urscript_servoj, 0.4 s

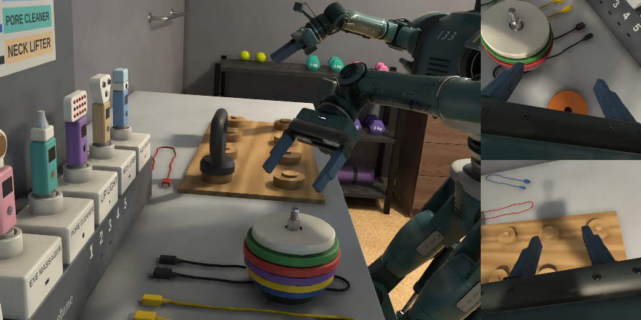R joints 95 94 -81 132 -114 58 42, 454 -354 246, 79 6 -61, 8 -100 0, 60. L joints 85 71 -92 129 -141 95 100, 455 379 139, 53 50 -69, 68 -73 0, 103. Torso joints 360. Base. Camera 554 1247 434, -1 -95 -30, -100 -1 6
servoj([1.6497, 1.6339, -1.4180, 2.3107, -1.9823, 1.0069, 0.7290]) # right
rq_move(116) # right
servoj([1.4836, 1.2453, -1.5993, 2.2457, -2.4617, 1.6607, 1.7481]) # left
rq_move(15) # left
set_torso([0.360])
set_base([0.000, 0.000, 0.0000])

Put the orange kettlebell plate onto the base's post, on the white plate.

servoj([1.6503, 1.6342, -1.4173, 2.3106, -1.9808, 1.0073, 0.7281]) # right
servoj([1.3576, 1.0469, -1.6958, 2.1955, -2.5795, 1.7071, 1.9775]) # left
rq_move(4) # left
set_base([0.000, 0.000, 0.0003])
